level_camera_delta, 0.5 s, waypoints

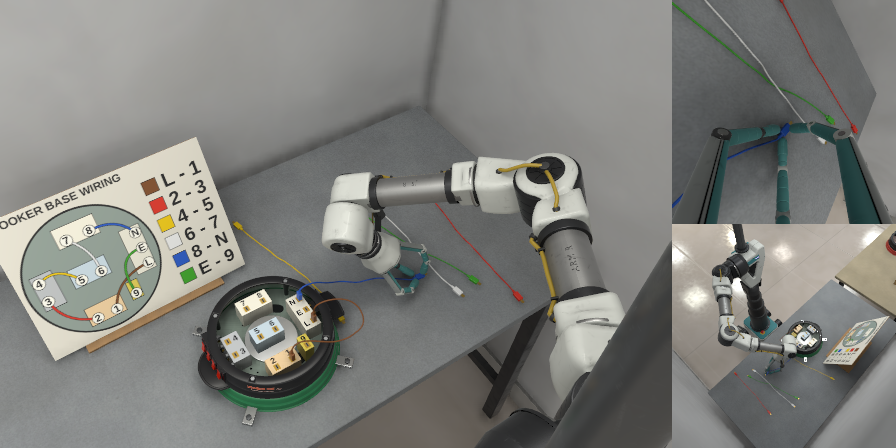R 188 1112 789, 55 80 23, 70 -30 -65, 16, tips 0 -14 198, 14 8 200, -12 4 198. Base. Camera 1127, 1 77 64, 100 -1 0

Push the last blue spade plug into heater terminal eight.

R500493500500500501506t500496502i501501500m497505502 B500500500
